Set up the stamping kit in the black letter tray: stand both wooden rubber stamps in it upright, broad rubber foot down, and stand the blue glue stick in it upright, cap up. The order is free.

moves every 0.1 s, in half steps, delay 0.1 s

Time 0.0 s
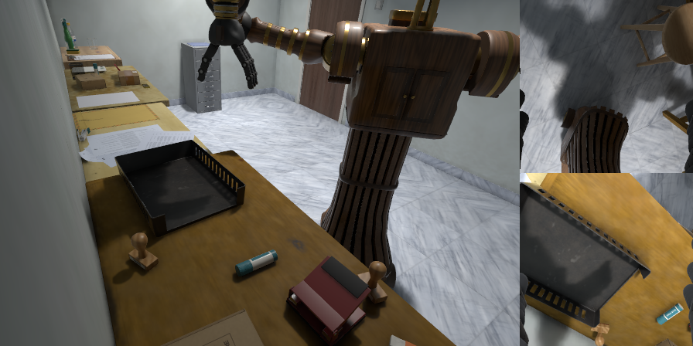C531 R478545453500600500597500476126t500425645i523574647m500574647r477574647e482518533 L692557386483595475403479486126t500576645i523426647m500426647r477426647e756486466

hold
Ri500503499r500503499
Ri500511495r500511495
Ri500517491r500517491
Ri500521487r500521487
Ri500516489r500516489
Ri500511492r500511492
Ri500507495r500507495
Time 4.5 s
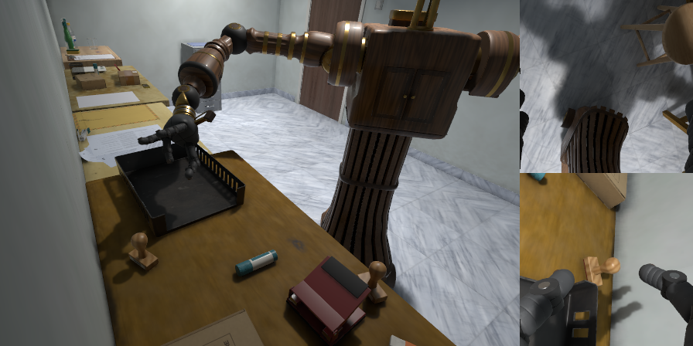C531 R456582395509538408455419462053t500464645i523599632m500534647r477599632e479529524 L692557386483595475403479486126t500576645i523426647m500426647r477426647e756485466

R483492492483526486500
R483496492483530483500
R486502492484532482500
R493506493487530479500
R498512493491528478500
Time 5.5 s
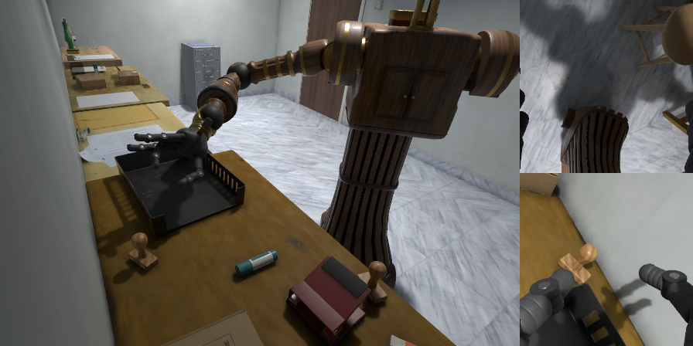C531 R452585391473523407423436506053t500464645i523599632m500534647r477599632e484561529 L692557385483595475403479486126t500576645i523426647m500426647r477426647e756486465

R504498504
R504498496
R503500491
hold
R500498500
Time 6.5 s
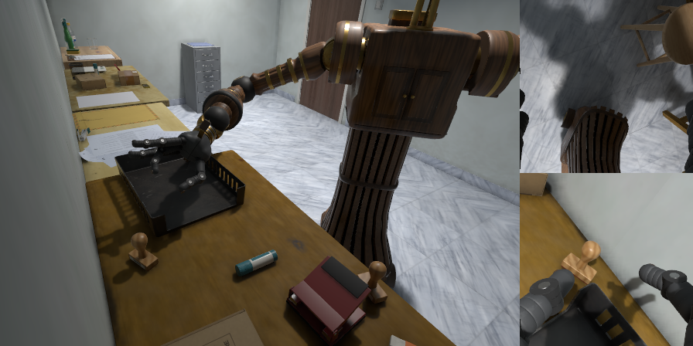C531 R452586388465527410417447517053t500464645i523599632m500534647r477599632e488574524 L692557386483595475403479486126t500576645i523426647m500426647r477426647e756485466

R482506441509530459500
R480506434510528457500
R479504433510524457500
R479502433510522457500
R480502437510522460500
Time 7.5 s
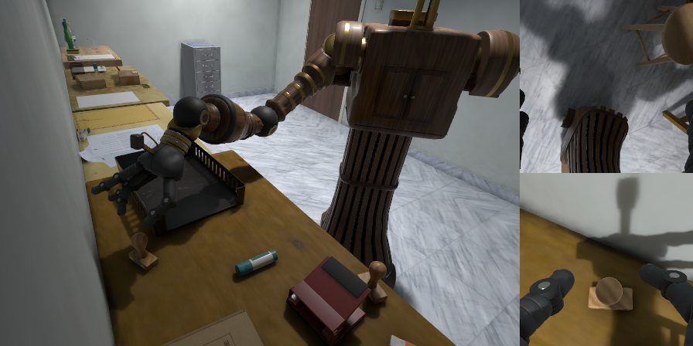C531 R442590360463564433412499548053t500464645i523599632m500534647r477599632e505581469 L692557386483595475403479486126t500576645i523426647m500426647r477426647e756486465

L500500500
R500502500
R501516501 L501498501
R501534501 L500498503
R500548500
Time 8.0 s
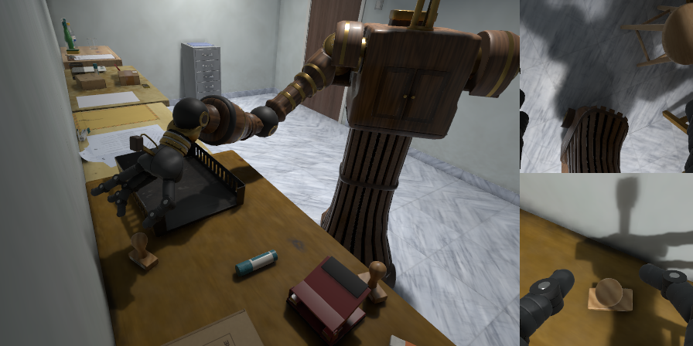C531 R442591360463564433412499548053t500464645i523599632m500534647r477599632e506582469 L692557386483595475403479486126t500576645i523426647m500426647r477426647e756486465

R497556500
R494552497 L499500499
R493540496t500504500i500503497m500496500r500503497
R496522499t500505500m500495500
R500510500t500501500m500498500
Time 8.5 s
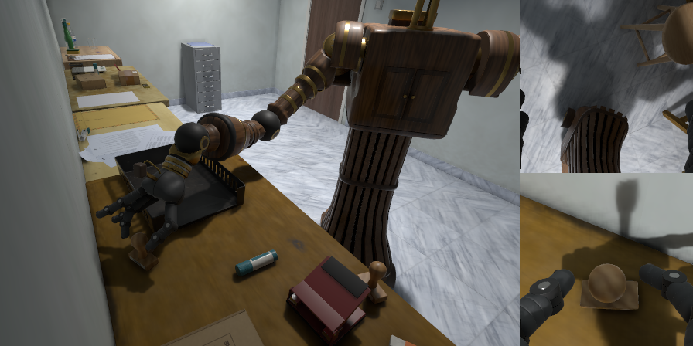C531 R442605359463564433412499548052t500465645i523599632m500534647r477599632e508585470 L692557386483595475403479486126t500576645i523426647m500426647r477426647e756485466

R500504503t500508499i500502498m500488497r500502498
R503500497t500502500i500504496m500498500r500504496
Rt500507499i500503497m500490498r500503497 L501500499
R503500494t500499500i500504496m500503501r500504496
R501498499t500499501i500505496m500501501r500505496
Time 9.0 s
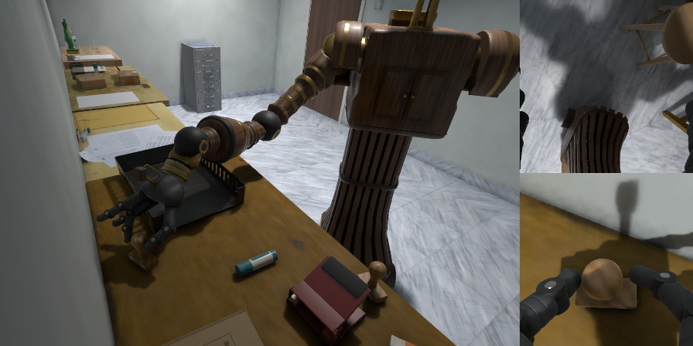C531 R442607359463564433412499548037t500471644i523598633m500525646r477598633e508585470 L692557386483595475403479486126t500576645i523426647m500426647r477426647e756486465

R503494500t500500501i500504496r500504496
R504494501t500503500i500505496m500496500r500505496
R502496504t500505500m500495500
Rt500505500m500495500
Rt500505500m500495500
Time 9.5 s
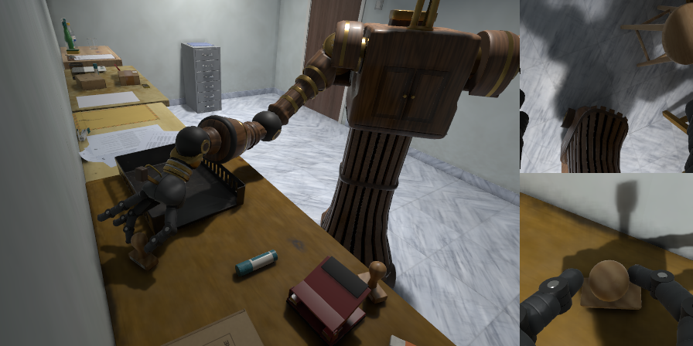C531 R442606359463564433412499548034t500473645i523600632m500524647r477600632e508585470 L692557386483595475403479486126t500576645i523426647m500426647r477426647e756486466

R500500500t500505500m500495500
Rt500505500m500499500
Rt500503499i500501499m500494498r500501499
Rt500508497i500498501m500485494r500498501
R500498500t500513495i500495504m500476490r500495504
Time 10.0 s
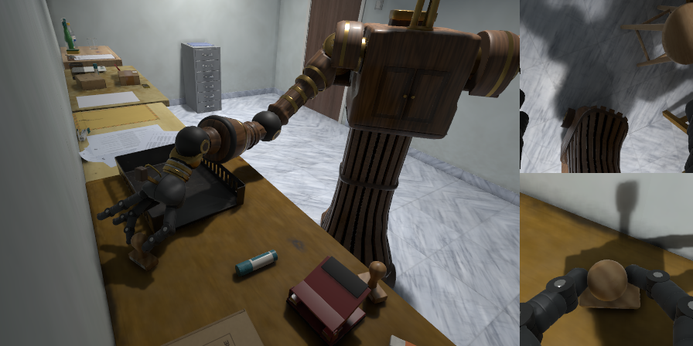C531 R442606359463564433412499548027t500477645i523601630m500522647r477601630e508585470 L692557386483595475403479486126t500576645i523426647m500426647r477426647e756485466

Rt500514495i500493505r500493505
Rt500512496i500495504m500485494r500495504
R501492501t500509498i500497502m500493499r500497502
R500486503t500497503i500512490m500508507r500512490
R500488503t500498503i500512490r500512490
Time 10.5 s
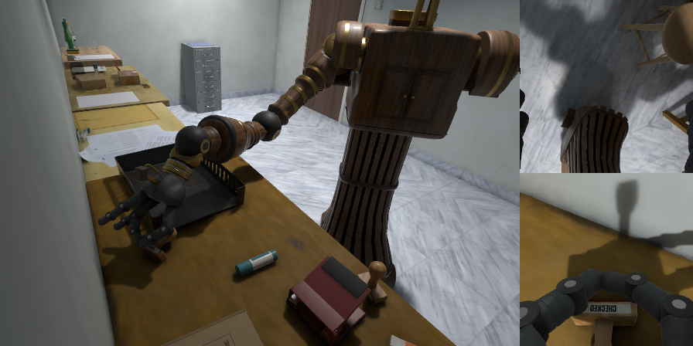C531 R442605359463564433412499548000t500488642i523591639m500502640r477591639e508585470 L692557386483595475403479486126t500576645i523426647m500426647r477426647e756485466

Rt500500503m500504505
Rm500499502
Rt500504501m500496501
R501496501t500493500m500511500
R503490503t500484500m500520500
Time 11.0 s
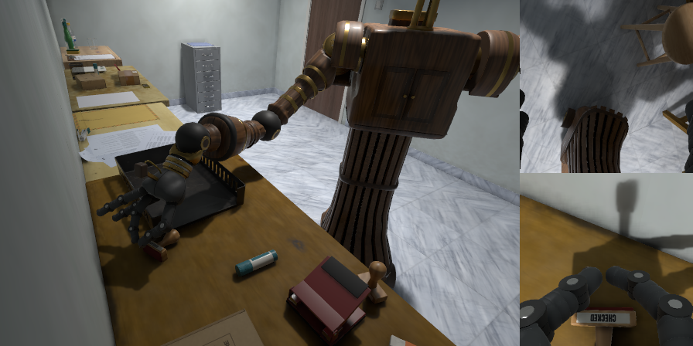C531 R442604359463564433412499548001t500488645i523602629m500506647r477602629e508585470 L692557386483595475403479486126t500576645i523426647m500426647r477426647e756485466

R506482506500502500500t500476500m500527500
R512470511501508499500
R520466519503516500500t500488499
R529472525506526500500
R533482526507534498500
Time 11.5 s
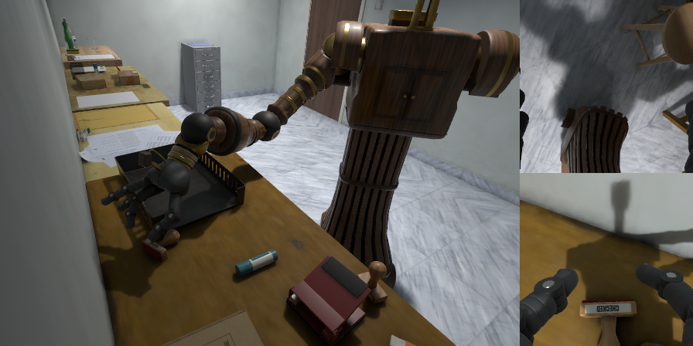C531 R445598362458565436416499554049t500466645i523602629m500533647r477602629e508586471 L692557386483595475403479486126t500576645i523426647m500426647r477426647e756485466

R532492525507538498500
R532500525507540498500
R530504523507540498500
R530506523507538498500
R529506522507536498500
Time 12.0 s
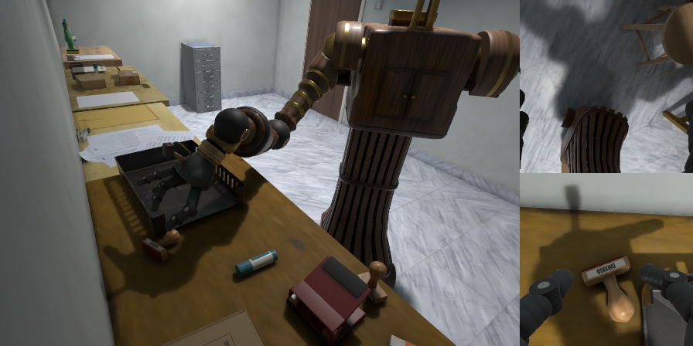C531 R453596369440569458440496580053t500464645i523602629m500535647r477602629e517591466 L692557386483595475403479486126t500576645i523426647m500426647r477426647e756485466

R523504519506532500500
R517502514504522498500
R510500507503512500500
R503500503500506500500
hold
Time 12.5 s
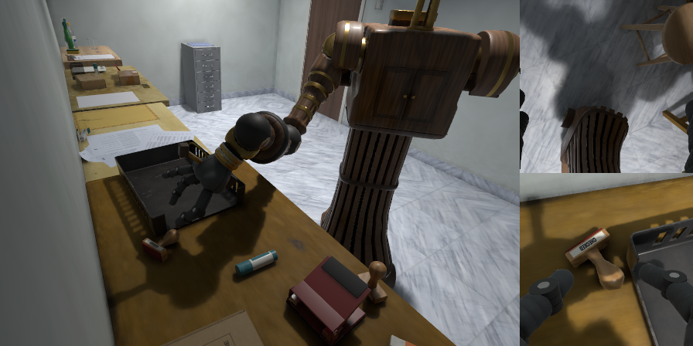C531 R459597374433570477461493592053t500464645i523602629m500535647r477602629e524593461 L692557386483595475403479486126t500576645i523426647m500426647r477426647e756485466

hold
hold
R497522500
R494546497
R491560495
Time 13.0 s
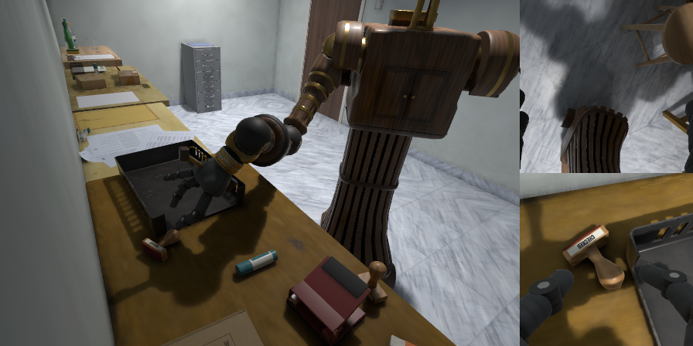C531 R459601374433571477462493592053t500464645i523602629m500535647r477602629e525593461 L692557386483595475403479486126t500576645i523426647m500426647r477426647e756485466

R491560495
R496550496
R498532496500500500500
R501518493
R504512490
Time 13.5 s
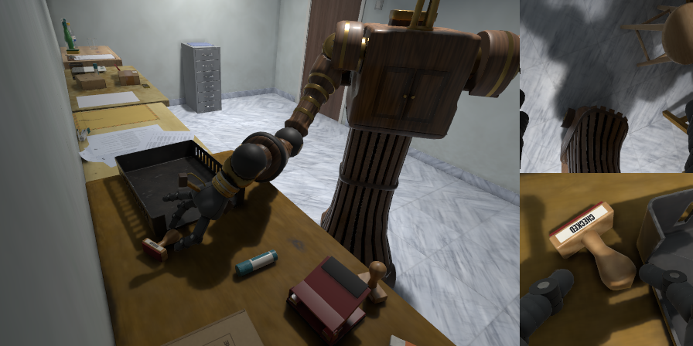C531 R457614373433571478462493592053t500464645i523602629m500535647r477602629e526596463 L692557386483595475403479486126t500576645i523426647m500426647r477426647e756485466

R508508489
R511506486
R510504484
R508502486t500504500m500495499
R507502487t500503500i500499501r500499501
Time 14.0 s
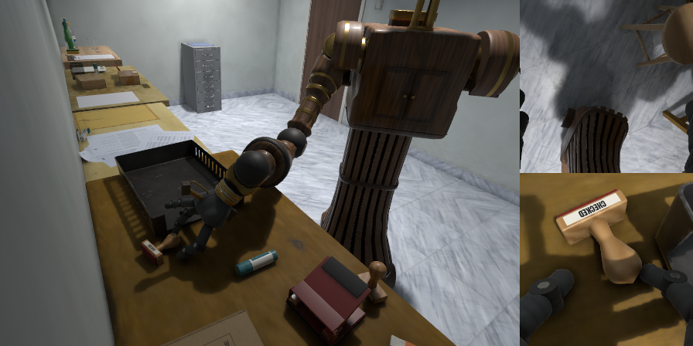C531 R459616369433571478462493592053t500464645i523602629m500535647r477602629e529595460 L692557386483595475403479486126t500576645i523426647m500426647r477426647e756485466

R507500490t500506499i500496504m500490498r500496504
R506498494t500510498i500494505m500486497r500494505
R501500499t500511498i500494505m500486497r500494505
Rt500499501i500503497m500504502r500503497
hold
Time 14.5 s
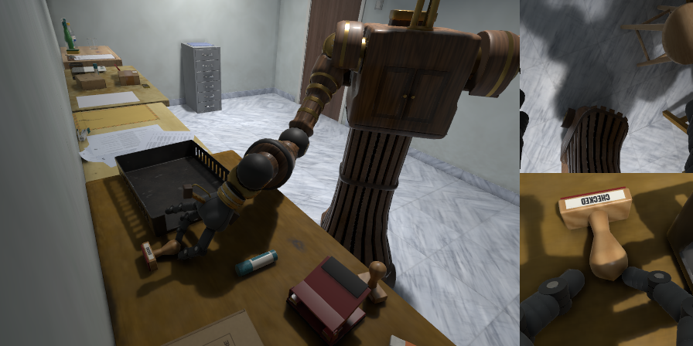C531 R460616367433571478462493592028t500474643i523597634m500519644r477597634e530594458 L692557386483595475403479486126t500576645i523426647m500426647r477426647e756485466

hold
R500498503500498500500t500498500m500503500
R499498504t500498500m500503500
R494500503500496500500t500498500
R491500497500492500500
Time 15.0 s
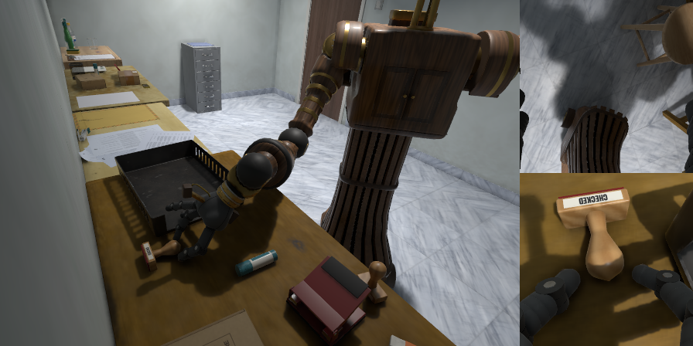C531 R460616367433571477461493592043t500469645i523602629m500529647r477602629e530594458 L692557386483595475403479486126t500576645i523426647m500426647r477426647e756485466

R489500495500490500500
R487498496500490500500
R489498497500492500500
R491500497500494500500
hold
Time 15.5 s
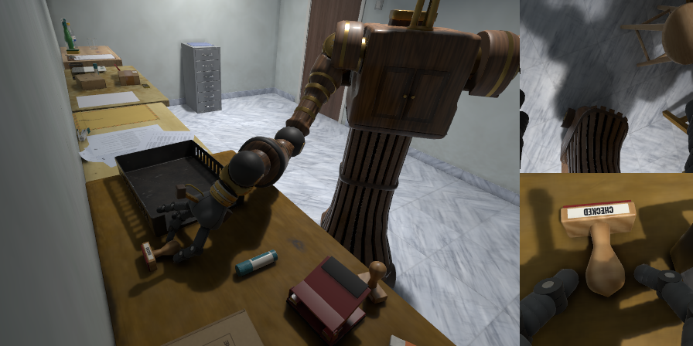C531 R457616366435571471453493588045t500468645i523602629m500530647r477602629e527594460 L692557386483595475403479486126t500576645i523426647m500426647r477426647e756485466

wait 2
Rt500501500m500498499
R501500501t500504499i500498502m500492498r500498502
Rt500501500i500500501m500498500r500500501
Rt500504499i500498502m500494499r500498502
R501498501t500502501i500501499m500501501r500501499
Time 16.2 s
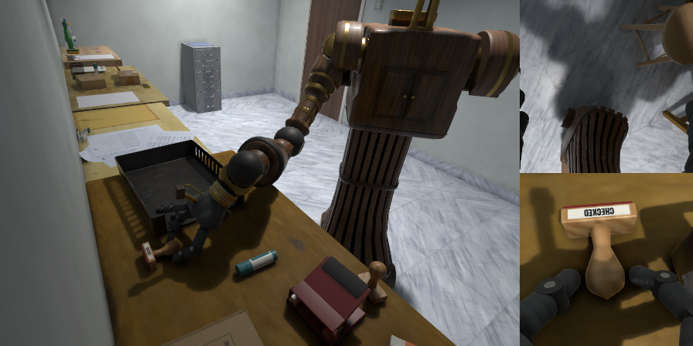C531 R457617366435571471453493588039t500470644i523602629m500526646r477602629e527594460 L692557386483595475403479486126t500576645i523426647m500426647r477426647e756485466

Rt500502500i500500499m500497500r500500499
Rt500502501m500499501
Rt500504500m500496500
Rt500504500m500496500
Rt500505500m500496500
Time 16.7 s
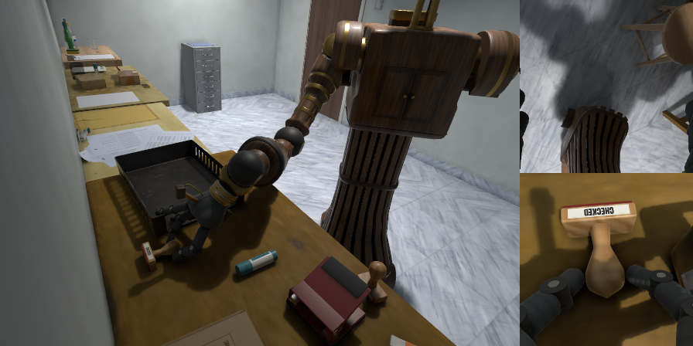C531 R457616366435571471453493588032t500473645i523598633m500523646r477598633e527594460 L692557386483595475403479486126t500576645i523426647m500426647r477426647e756485466

Rt500505500m500496500
Rt500501500m500498500
Rt500503499i500503497m500493498r500503497
Rt500506498i500499501m500489496r500499501
Ri500496503r500496503
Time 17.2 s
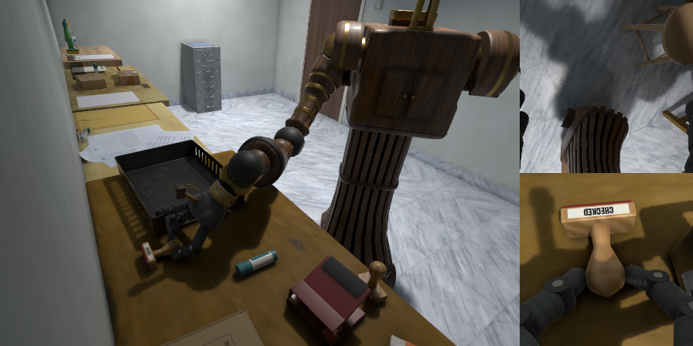C531 R457616366435571471453493588028t500476645i523597634m500521646r477597634e527594460 L692557386483595475403479486126t500576645i523426647m500426647r477426647e756485466

Rt500508498i500495504m500489497r500495504
Ri500495504m500489497r500495504
Ri500495504r500494504
Rm500488496r500495503
R499498499m500489497
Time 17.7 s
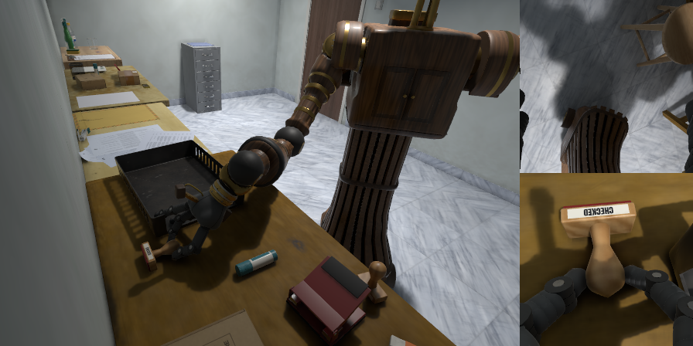C531 R457616366435571471453493588026t500476645i523590639m500520646r477592638e527594460 L692557386483595475403479486126t500576645i523426647m500426647r477426647e756485466

R499492499t500506498m500491497r500494504
R497484497t500505499i500502499m500492498r500493504
R494472497t500504499i500503498m500494498r500496502
R490462496t500503499i500504497r500499500
R486460492i500504497m500495499
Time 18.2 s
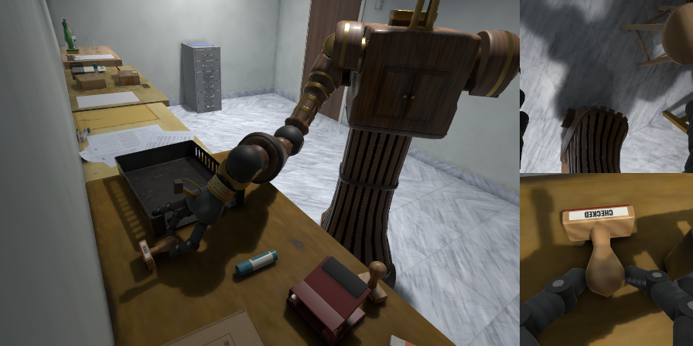C531 R456612366435571471453493588027t500476645i523590640m500521647r477585642e526593459 L692557386483595475403479486126t500576645i523426647m500426647r477426647e756485466

R483460489t500503499i500505497r500503498
R481462491i500502498m500496499r500504498
R486460492t500502500i500502498r500505497
R493458496i500503498r500504497
R497460500t500502500r500503498
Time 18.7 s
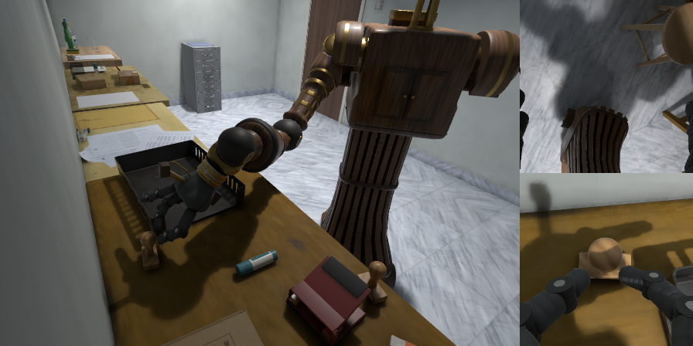C531 R452601363435571471453493588022t500478645i523591639m500517646r477590639e523586455 L692557386483595475403479486126t500576645i523426647m500426647r477426647e756485466

R500466500t500500501i500509492m500501501r500509494
R501478501t500504500i500509492m500497501r500511491
R500490500t500505500i500508493
Rt500505500m500496500
Rt500505500m500495500
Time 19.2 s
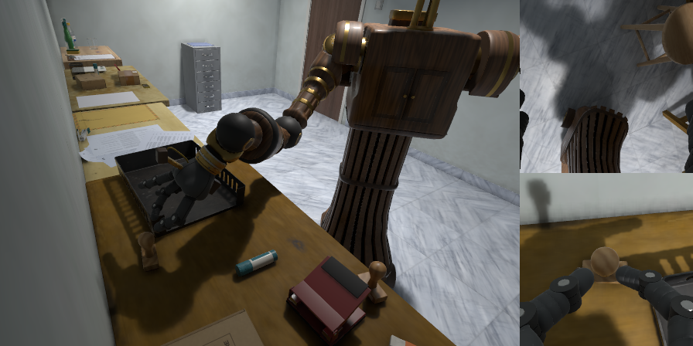C531 R452595363435571471453493588016t500482645i523598633m500515647r477599633e522583453 L692557386483595475403479486126t500576645i523426647m500426647r477426647e756485466

Rt500505500m500495500
Rt500505500m500495500
Rt500505500m500495500
Rt500505500m500495500
R500500500500498500500t500496500i500504497m500506500r500504496
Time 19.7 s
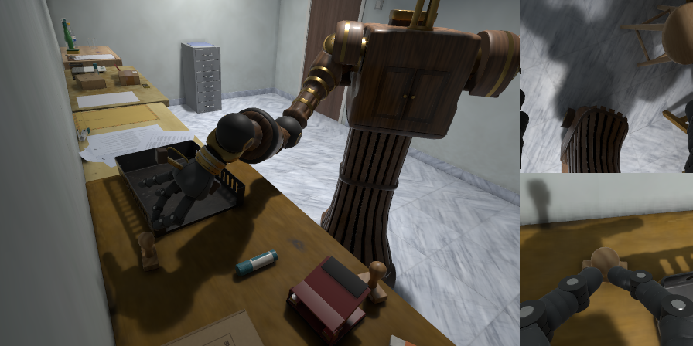C531 R452595363435571471453493588002t500488645i523600631m500508647r477598633e522583453 L692557386483595475403479486126t500576645i523426647m500426647r477426647e756485466

R496500502500490500500t500486500m500516500
R492498500500480500500t500478500i500502498m500524500
R489500500499472501500
R487502502497468500500r500504496
R487500502497466500500
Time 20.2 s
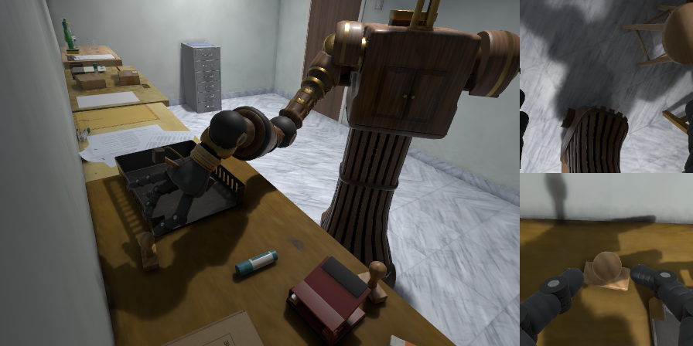C531 R450595363441570460439493579041t500470645i523603629m500529647r477598633e519585457 L692557386483595475403479486126t500576645i523426647m500426647r477426647e756485466

R489500500500466500500
R487500499500468500500
R486502500497468500500r500504496
R487506499497470500500
R490512499500476500500
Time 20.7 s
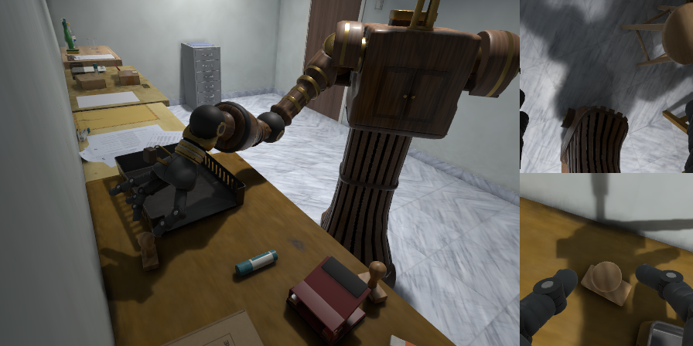C531 R447596362456570443417493556047t500467645i523603629m500532647r477598634e511585466 L692557386483595475403479486126t500576645i523426647m500426647r477426647e756485465

R493520499500486500500
R497526497r500504496
R498526496
R497526497
R497522497
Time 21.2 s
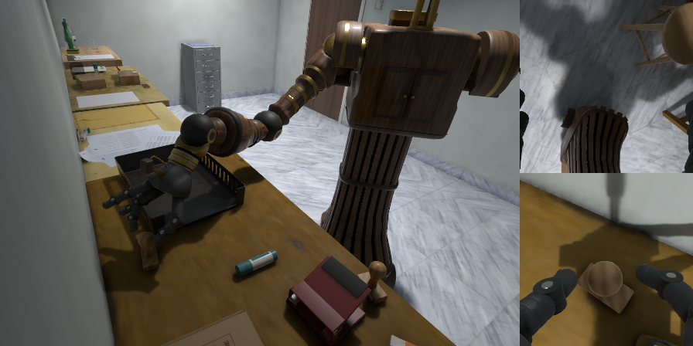C531 R445602361461570439413494548047t500467645i523603629m500532647r477597634e509585468 L692557386483595475403479486126t500576645i523426647m500426647r477426647e756485466

R499518499r500504497
R500510500
hold
Rr500504496
hold
Rr500504497
Rr500503498
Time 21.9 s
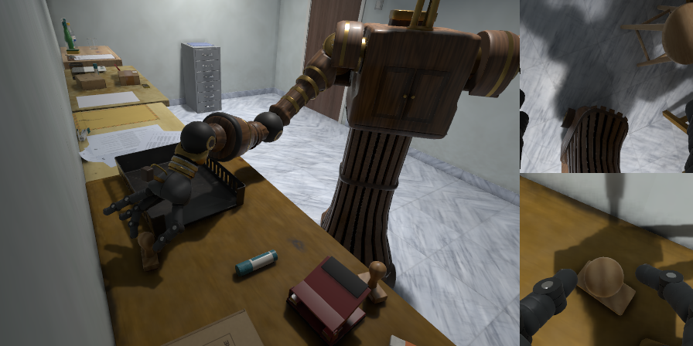C531 R445605361461570439413494548047t500467645i523603629m500532647r477599632e510585468 L692557386483595475403479486126t500576645i523426647m500426647r477426647e756485466

Rt500501500m500498500r500503497
R501498499t500505499i500498502m500493498r500500499
Rt500503500i500499500m500497500r500501499
Rt500505500i500500499m500496500
R501498501t500504500i500501499m500497501
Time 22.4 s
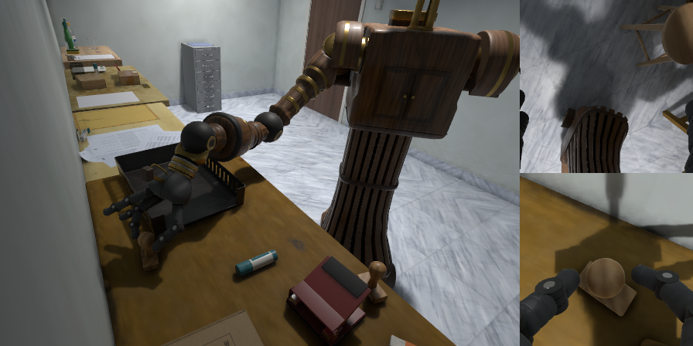C531 R445605360461570439413494548040t500470645i523602630m500527646r477599632e510585468 L692557386483595475403479486126t500576645i523426647m500426647r477426647e756485466

Rt500505500m500496500
Rt500505500m500495500
Rt500504500m500495500
Rt500504500m500495500
Rt500501500m500499500
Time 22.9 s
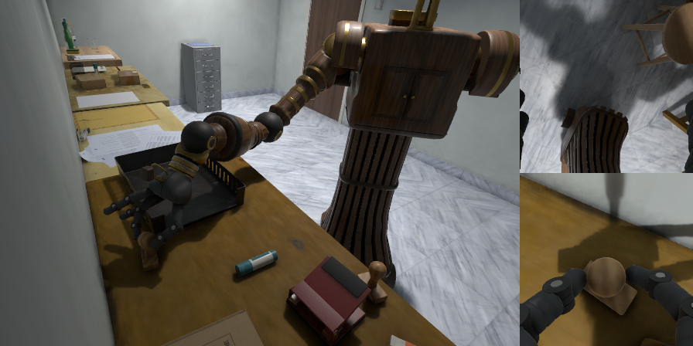C531 R446605361461570439413494548029t500475645i523603629m500522647r477600631e510585468 L692557386483595475403479486126t500576645i523426647m500426647r477426647e756485466

Rt500505499i500498502m500492498r500501499
Rt500509497i500494505m500486495r500498502
Rt500512496i500494505m500482493r500494505
Ri500494505m500484494r500493506
R500496500t500512496i500494505m500483494r500493505
R501490501i500493505r500494504
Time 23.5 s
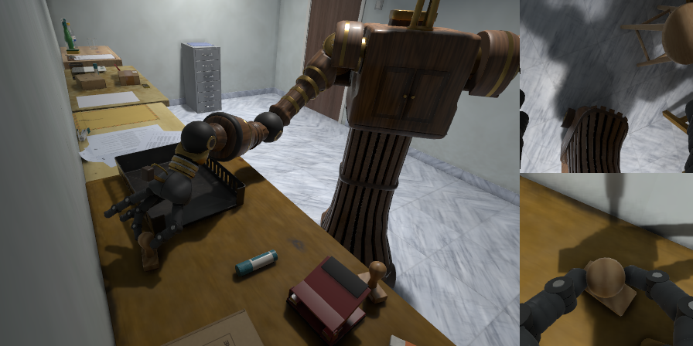C531 R445605361461570439413494548026t500477645i523597634m500520646r477596635e510585468 L692557386483595475403479486126t500576645i523426647m500426647r477426647e756485466

R502476504i500493505r500495503
R503460506i500494504r500494503
R504454507i500494504r500494503
R503458506r500494503
R502472504r500494503
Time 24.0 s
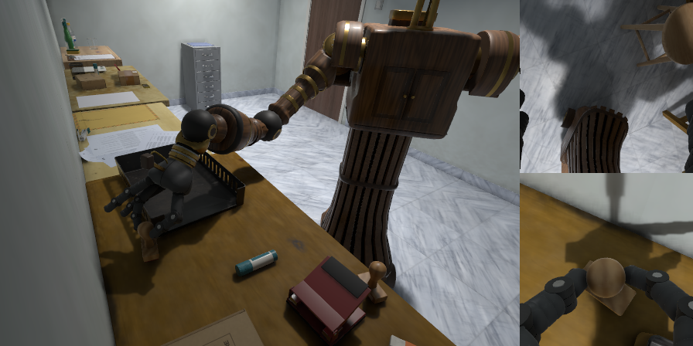C531 R446598361461569439413494548026t500477644i523588641m500520646r477585641e508584468 L692557386483595475403479486126t500576645i523426647m500426647r477426647e756485466

R501486501r500494503
R500496500
hold
hold
R506486506499502499500
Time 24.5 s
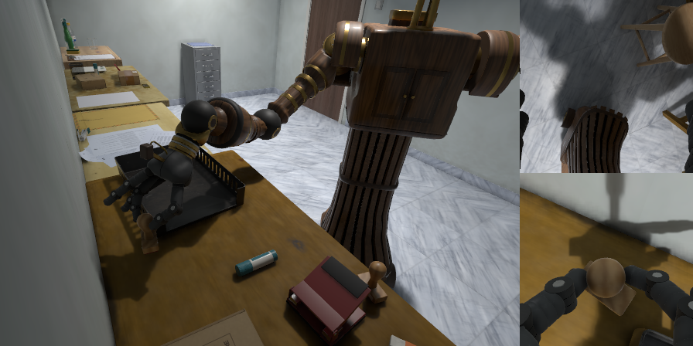C531 R446594362461570439413494548026t500477644i523585642m500520646r477579645e508583468 L692557386483595475403479486126t500576645i523426647m500426647r477426647e756485466

R509470514497504497500
R515454531498510496500
R518444548498516496500
R513452568500520494500
R508470585501524496500
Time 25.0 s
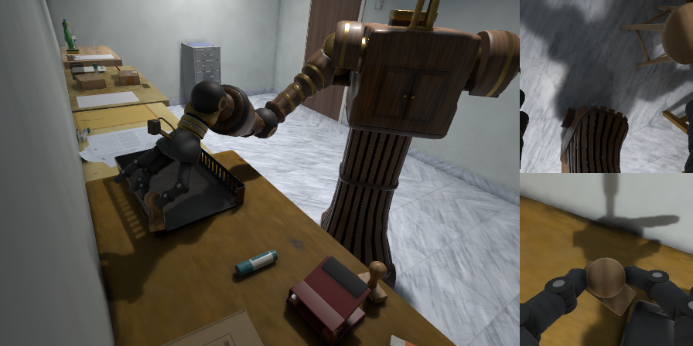C531 R450583370458570442418497557026t500477644i523585642m500520646r477578645e505584472 L692557386483595475403479486126t500576645i523426647m500426647r477426647e756485465

R501492595504526498500
R498508598506528500500
R496520596506532500500
R495532592503534503500
R495548578502530504500
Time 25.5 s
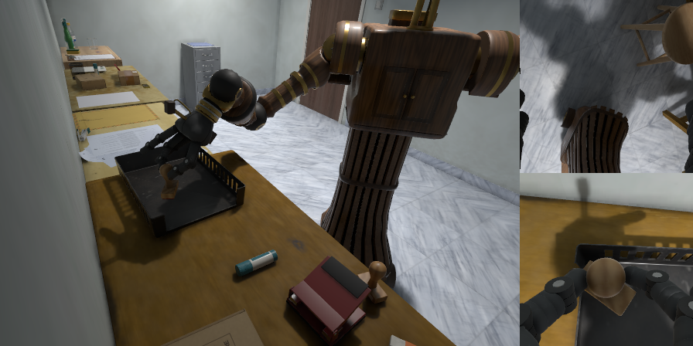C531 R450584396444571457436496577026t500477644i523585642m500520646r477578645e497585492 L692557386483595475403479486126t500576645i523426647m500426647r477426647e756485465

R494562561502524504500
R495566537500516503500
R496562518501510501500
R500548508
R503532503
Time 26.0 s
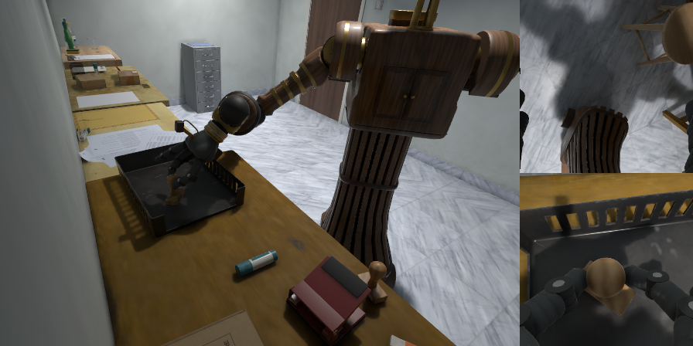C531 R448601408436570468450494586026t500477644i523585642m500520646r477578645e497589506 L692557386483595475403479486126t500576645i523426647m500426647r477426647e756485466

R500518500
R499510501
hold
Rt500509497m500487496
Rt500503499m500495499
